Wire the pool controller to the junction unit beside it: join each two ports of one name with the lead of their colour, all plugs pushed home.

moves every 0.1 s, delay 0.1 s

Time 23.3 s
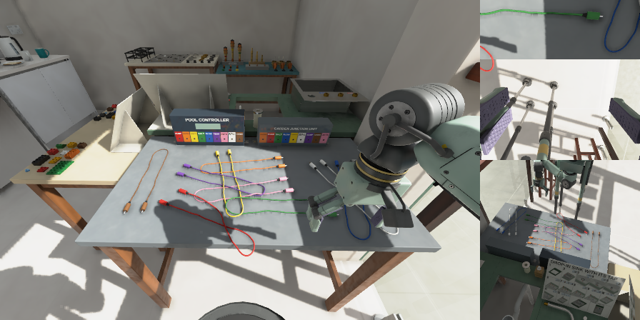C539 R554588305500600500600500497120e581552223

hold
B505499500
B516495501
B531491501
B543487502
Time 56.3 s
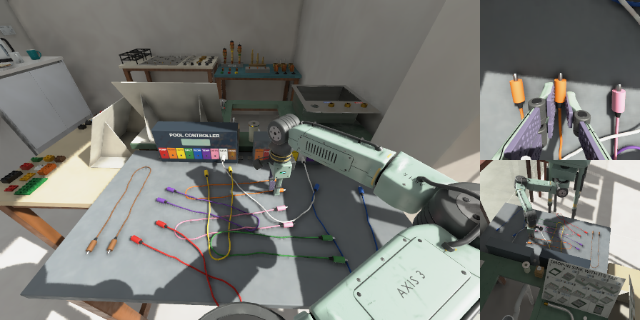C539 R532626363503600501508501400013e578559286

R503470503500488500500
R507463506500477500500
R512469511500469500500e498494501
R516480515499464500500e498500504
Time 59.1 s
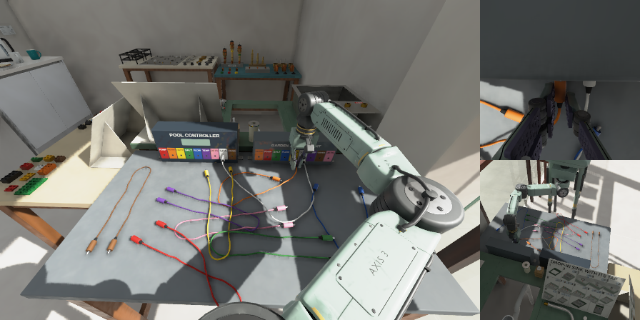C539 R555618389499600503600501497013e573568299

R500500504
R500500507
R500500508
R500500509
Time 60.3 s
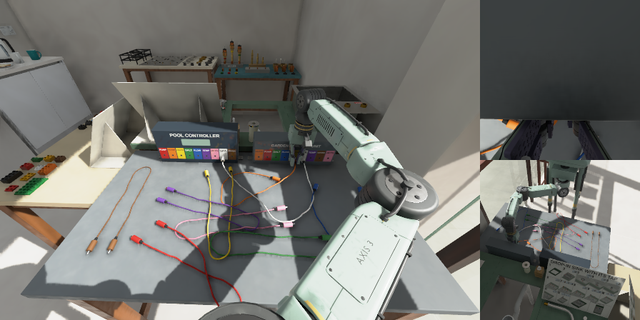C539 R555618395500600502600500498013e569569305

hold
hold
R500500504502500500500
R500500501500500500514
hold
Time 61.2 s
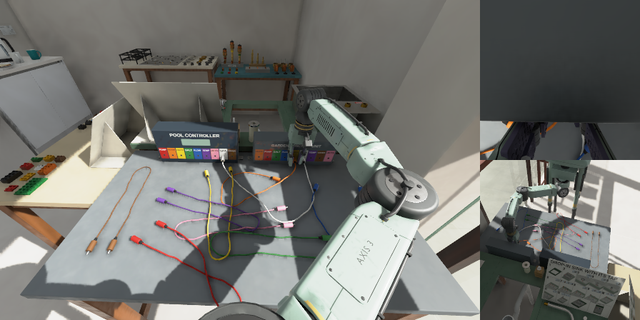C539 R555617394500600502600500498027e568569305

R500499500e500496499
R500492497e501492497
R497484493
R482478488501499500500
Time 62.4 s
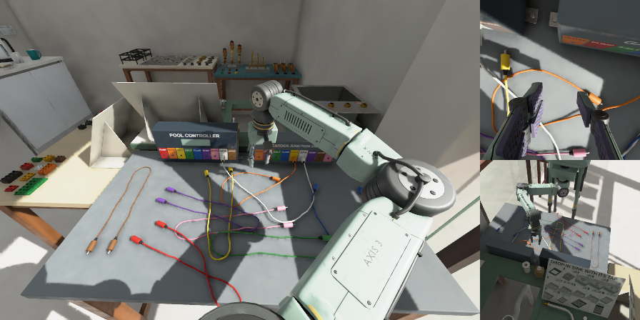C539 R514608382499599510599500514046e568562303

R443499487503492501500e485496515
R444500487503493501500e483497517
R443500487503493502500e480497519
R443500489503494502500e477497520
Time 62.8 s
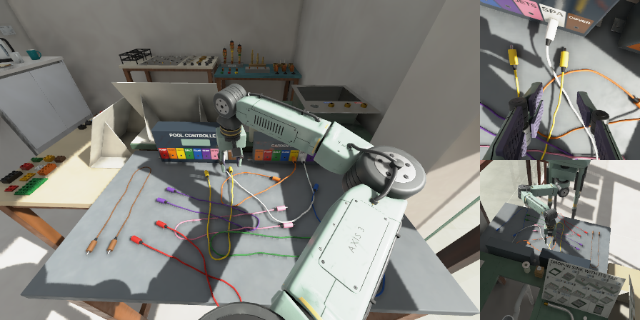C539 R489607376496599515597500525046e562560310

R446502493503494501500e474498521
R460510507e474503521
R477517522e479509518
R492515523e488510511
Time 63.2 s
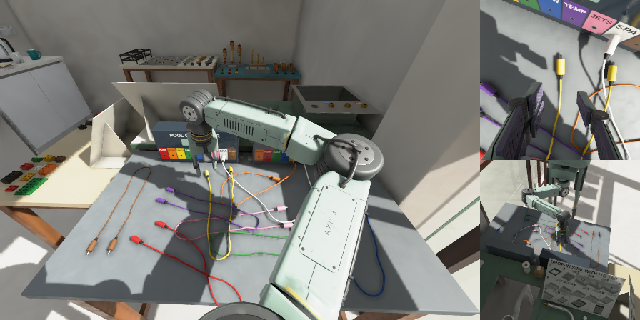C539 R468610376495598518595499531046e551560319

R499510516500500501500e495507505
R501504508
hold
hold
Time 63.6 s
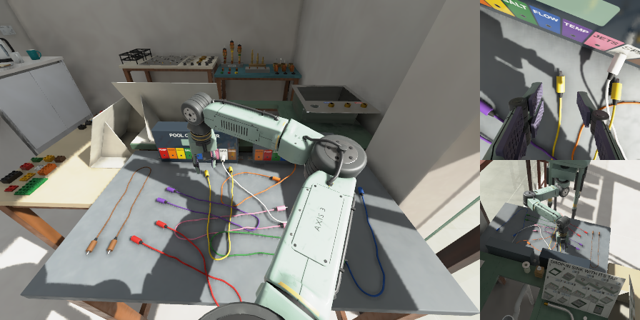C539 R467614382494598518595500531046e547562322

hold
R501506500500500500481
R501513500
R500518501
R500519501
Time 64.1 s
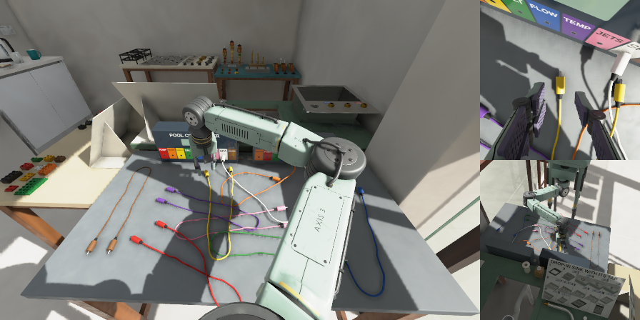C539 R467617382494598518595500531037e547564322

R500517500
R501514500
R500509499
R500506500e501498499
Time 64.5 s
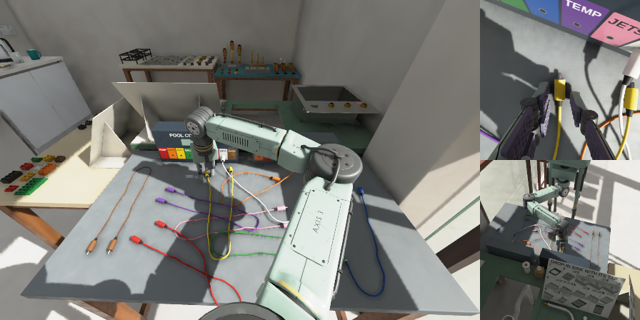C539 R468624382494598518595500531027e548568323

Re501498499
hold
hold
R500502500500500500473
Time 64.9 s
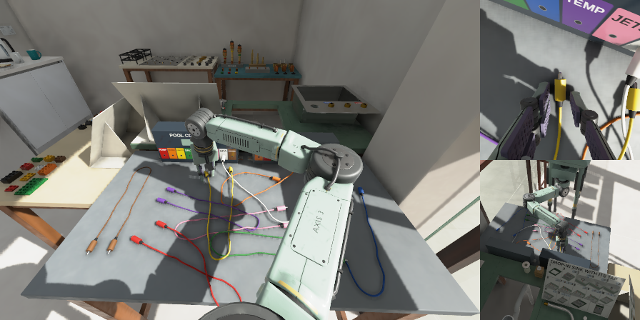C539 R467625382493598518595501531027e548568323

hold
hold
hold
hold
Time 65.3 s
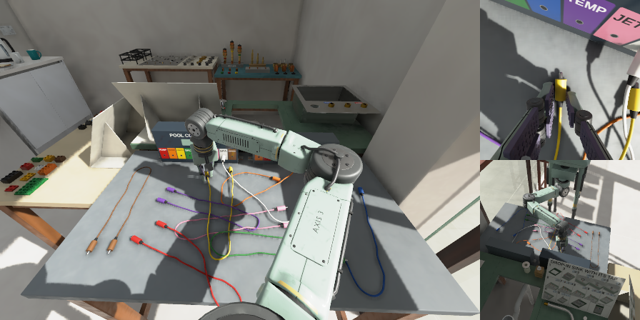C539 R467625382493598518595501531015e548568323

hold
hold
hold
hold
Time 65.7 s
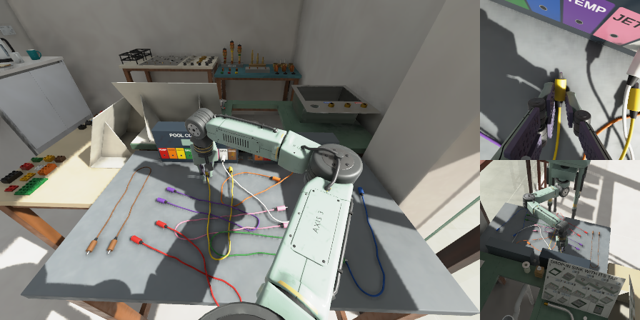C539 R467625382493598518595501531014e548568323

hold
R500493497
R499482493
R497465487
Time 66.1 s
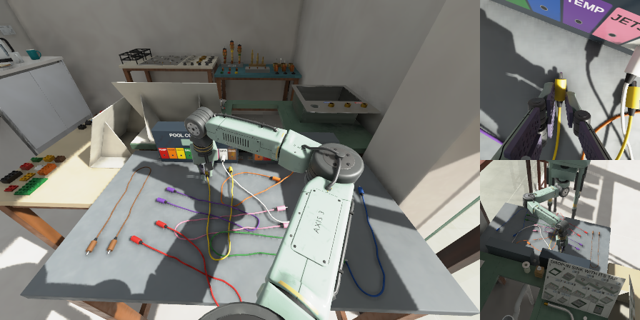C540 R467623381493598518595501531014e548568323

R492456485500502500500e495475497
R473467497500509499500e474475509
R453482512500515499500e451481521
R443495521499519500500e439491525
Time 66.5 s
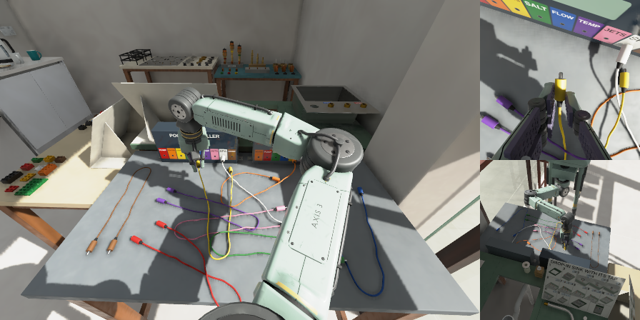C539 R459608379496598518597500523014e544559323

R446501523500519501500e440497521
R460513524501513500500
R475524524501507500500
R489525519
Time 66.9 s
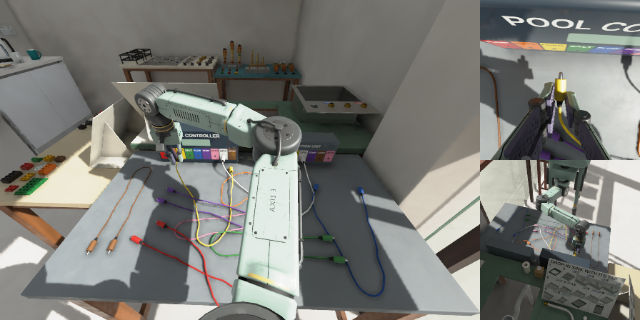C539 R439611389501598518600499500014e519557333

R498517511
R501508505
R500503502
hold
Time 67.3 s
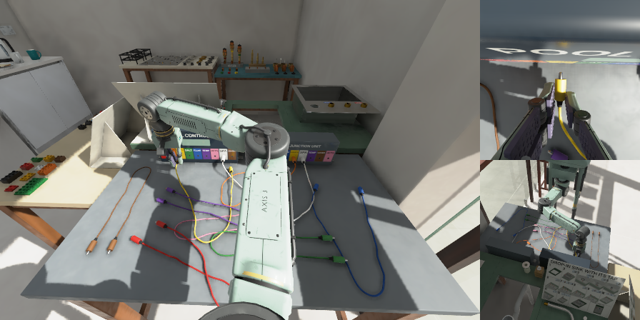C539 R437617393500598518600500499014e514562335

hold
R501500503
R501500507
R501500509
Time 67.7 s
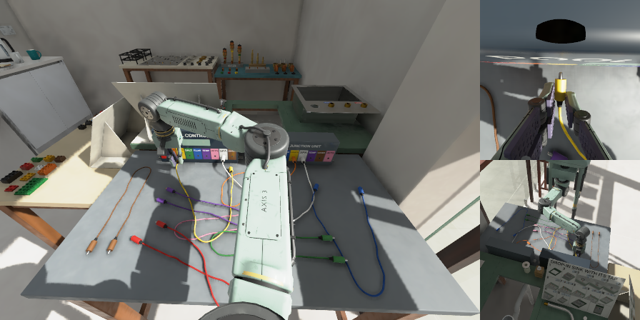C539 R437617394500598518600500499014e514562335

R501500508
R500500509501500500500
R501500511502501500500
R501500511
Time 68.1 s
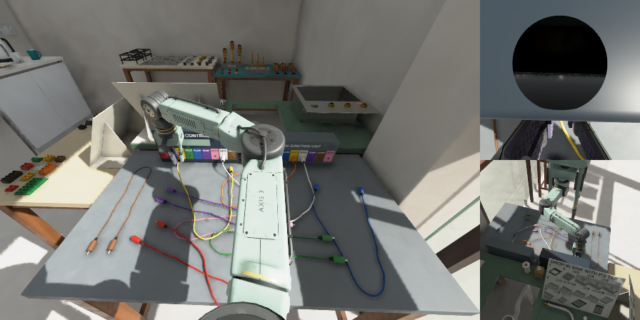C539 R437617397500598518600500499014e512563335

R501500510502500500500
hold
hold
hold
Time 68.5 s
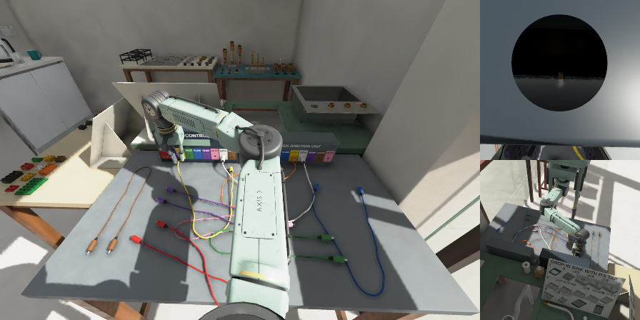C539 R437617399501598518600500499014e511564336

hold
hold
R500500504502500501500
R500500501500500500513e502496498
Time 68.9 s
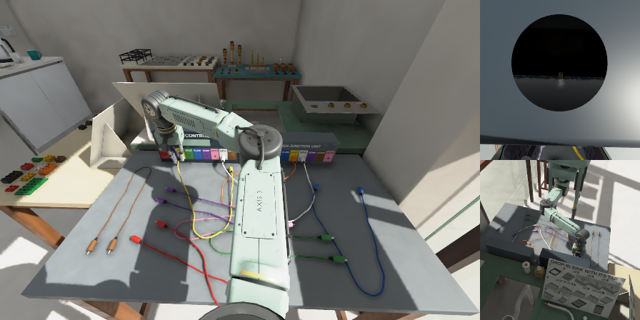C539 R437617399500598518600500499014e511564336

R500500500
R500500500500500500500
hold
R500499500
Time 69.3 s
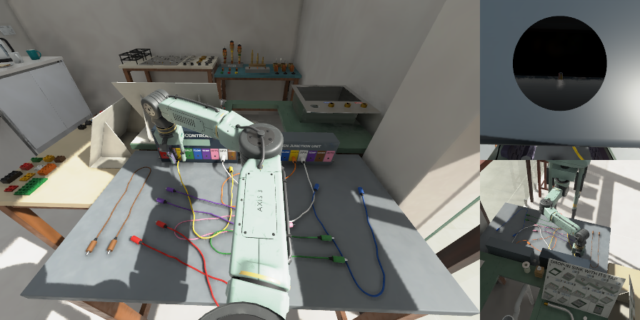C539 R437617398500598518600500499027e511563335

R500493498
R503485494
R517478491
R532477491
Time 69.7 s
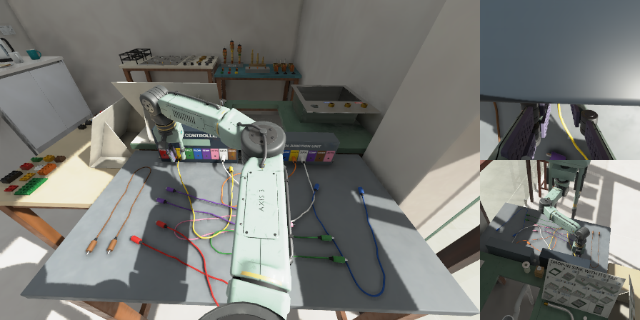C539 R439612396500598518600500499027e512561335

R544485493500501500500e539489488
R552495496e545493485
R556499497500501500500e546498483
R556500498500501500500e543501482
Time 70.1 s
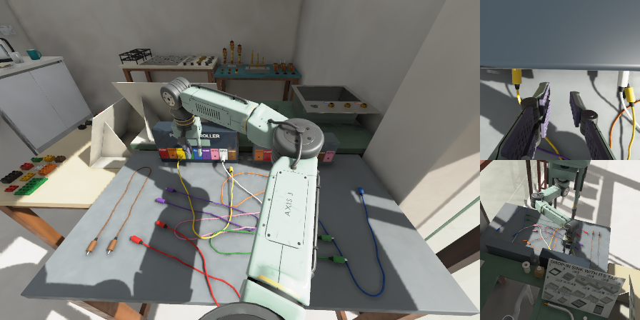C539 R459607394500598519600500498027e528557330

R549500498500501500500e536501483
R542500498e529502485
R529500499e519501489
R518500500
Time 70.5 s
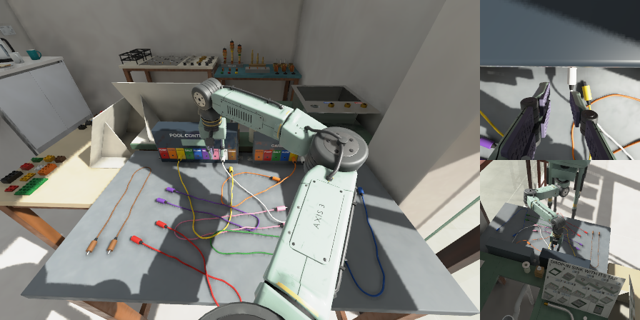C539 R479607393500598519600501497027e545558322

R508500500
hold
hold
hold
R499505502
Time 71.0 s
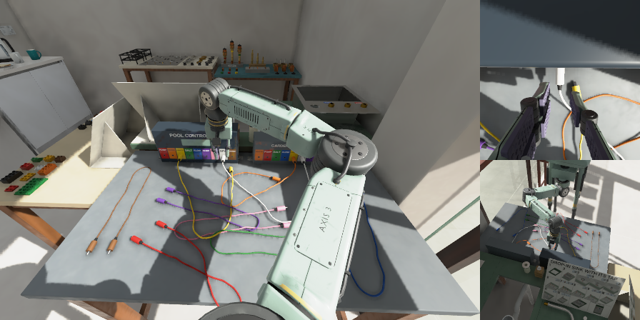C539 R482607393500598519600501497027e548558320

R500511504501500500500
R500516505503500500500
R500517505503500500500
R500515505502500500500
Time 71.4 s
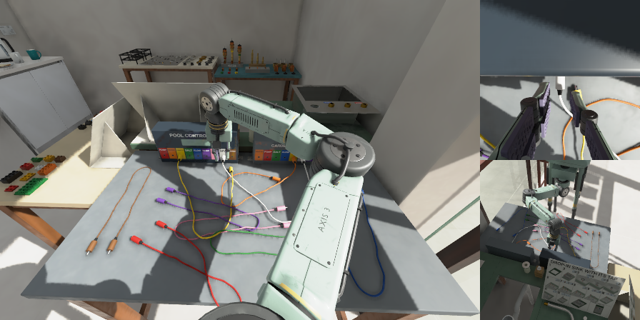C539 R482610394500598520600501497027e548560321

R500513503502500500500
R500509501
R500505501e500500500
R500502501e499497500
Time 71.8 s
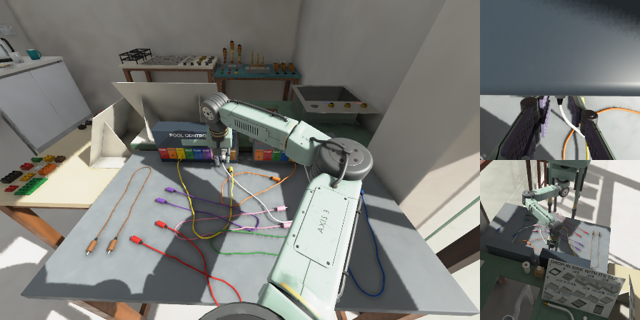C539 R482617396500597523600500497027e549563321

hold
hold
R500500500500500500473
hold
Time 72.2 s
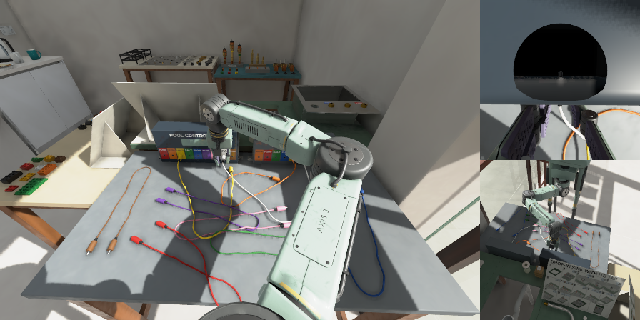C539 R482618396500597523600500497027e549563321

hold
hold
hold
hold
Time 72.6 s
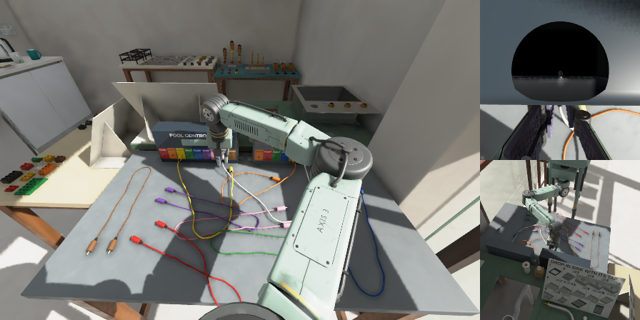C539 R482618396500597523600500497014e549563321

hold
hold
hold
hold
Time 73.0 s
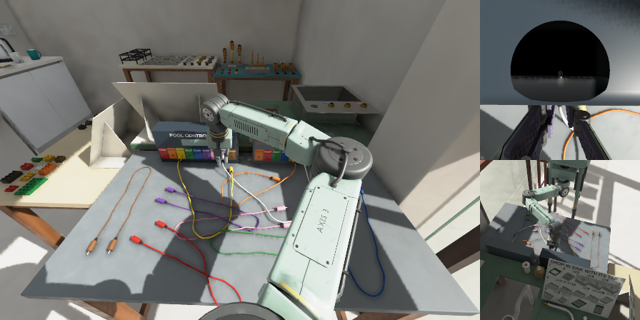C539 R482618396500597523600500497014e549563321

hold
hold
hold
R500499502498500500500
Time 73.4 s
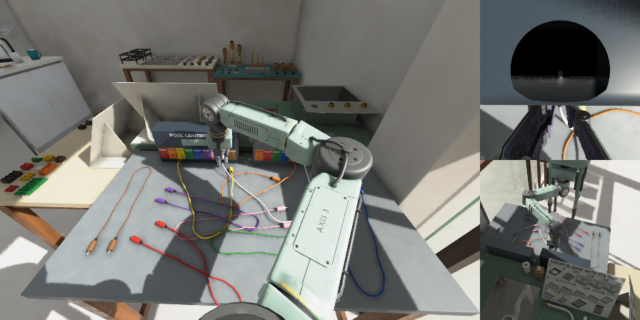C539 R482618396500597523600500497014e549563321

R500499504497499500500
R500499506
R501500508
hold
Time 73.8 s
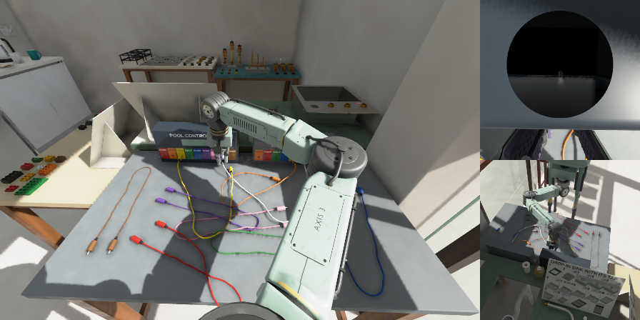C539 R482617396500598519600500497014e547563322

hold
R500500507
hold
hold
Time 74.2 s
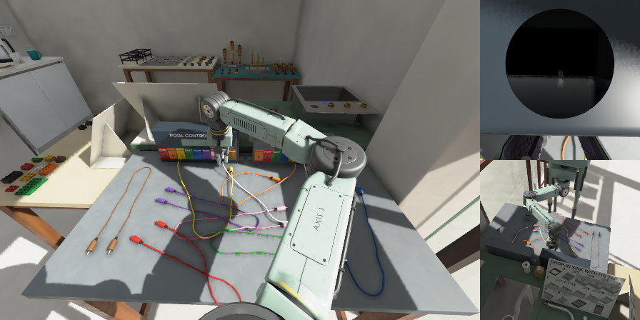C539 R482617397500598519600500498014e547563323

hold
hold
hold
R500500504501500500500
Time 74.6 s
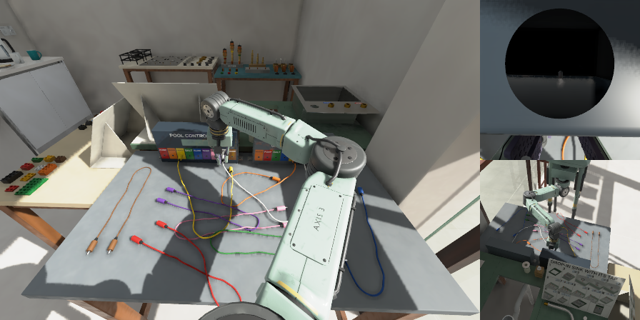C539 R482617397500598519600500498014e547563323

R500500501500500500513
hold
R500500500
hold
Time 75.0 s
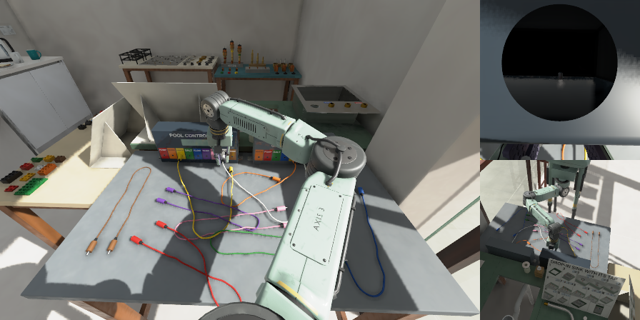C539 R482617396501598518600500498020e547563322

R500499499
R500492497
R503484494500502500500
R514478486500513500500e510485489
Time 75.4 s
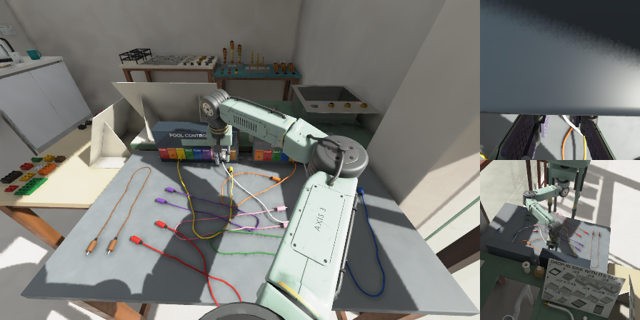C539 R482615395501598519600500498027e547563322

R525477480500525500519e516480482
R531485480500536500500e515481482
R533495482499544500500e513485484
R534499483499547500500e511488486
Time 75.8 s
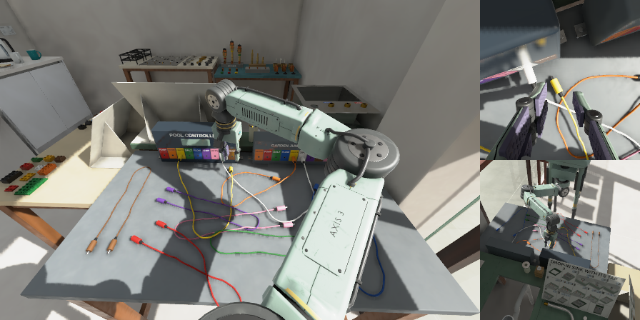C539 R493607387508598517590500456039e553555316

R533500483500547500500e510490487
R533500484500547500500e509490487
R533500484500547500500e509490487
R533500484500548500500e509492487
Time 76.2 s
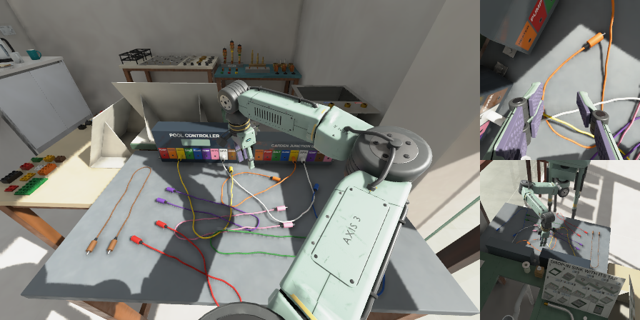C539 R508607380517598508538501408046e558550309

R533500484499546500500e509493486
R537501483499546500500e512494483
R538502485500541500500e513496483
R532510501500527500500e508504493
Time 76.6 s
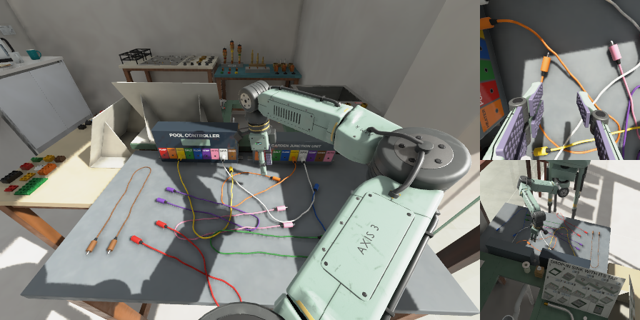C539 R521607374518598496478500402046e562547302

R522517518500510500500
R510516521
R503510515
R500504508
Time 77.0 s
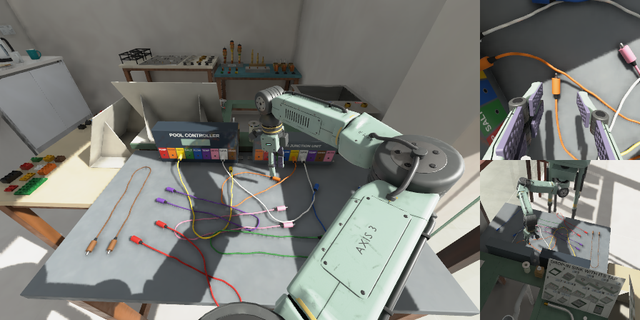C540 R532613378516598491455500411046e564550303

hold
hold
R499500500
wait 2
R500506500500500500481
